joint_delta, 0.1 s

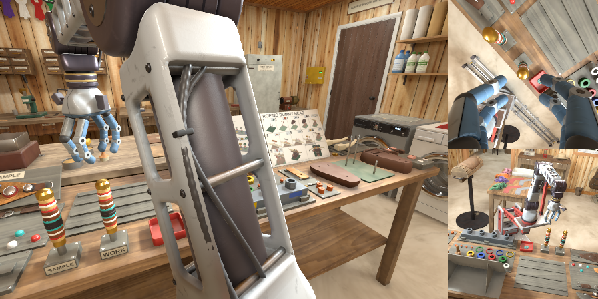R joints 15 14 80 0 85 56, 817 -135 293, 1 0 -100, 32 -95 0, 53, tips 18 -34 147, 18 35 146, -18 35 146, -18 -35 146. Torso joints 313. Base. Camera 291 112 468, 51 -80 -33, -84 -54 0

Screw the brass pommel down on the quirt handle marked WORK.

R499502475500525501499t500500500i500500500m500499500r500501500 B500500500
